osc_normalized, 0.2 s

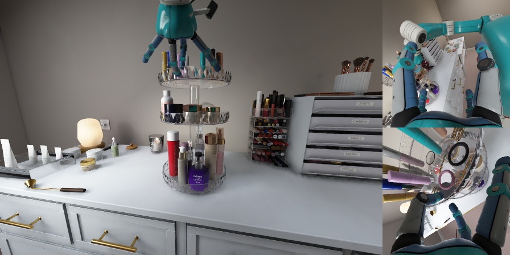R 515 108 384, 66 11 -74, -75 10 -65, 19, tips 0 -16 123, 96 0 108, 0 16 123, -96 0 109. L 228 231 475, 32 -93 -18, -84 -37 41, 126, tips 0 73 123, 73 0 123, 0 -73 123, -73 0 123. Camera 168 16 295, 97 17 -19, 17 -98 0

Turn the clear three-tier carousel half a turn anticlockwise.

[0.000, -0.001, -0.012, 0.000, 0.000, 0.000, 0.83, 0.000, 0.019, 0.000, 0.000, 0.000, 0.000, 0.000, -0.016, 0.001, 0.000, 0.000, 0.000, 0.000, 0.000, 0.000, 0.000, 0.000, 0.000, -1.00, 0.000, 0.000, 0.000, 0.000, 0.000, 0.000, 0.000, 0.000, 0.000, 0.000, 0.000, 0.000]
